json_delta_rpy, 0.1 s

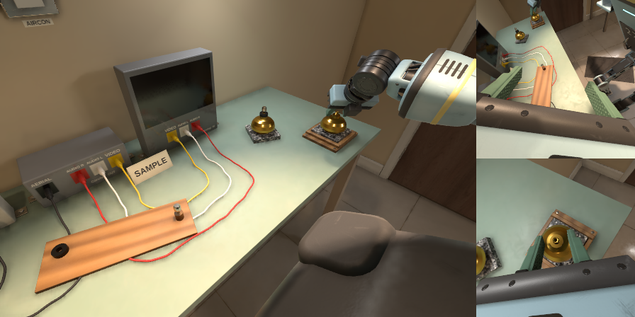R 416 -712 890, 41 -48 -78, -76 -65 1, 40. L 453 90 1083, -17 -85 -51, -81 41 -42, 110. Base. Camera 204 -61 1219, 54 -55 -64, -72 -70 0

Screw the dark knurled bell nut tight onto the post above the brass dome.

{"right": {"position": {"x": -1.0, "y": 1.1, "z": 3.0}}}
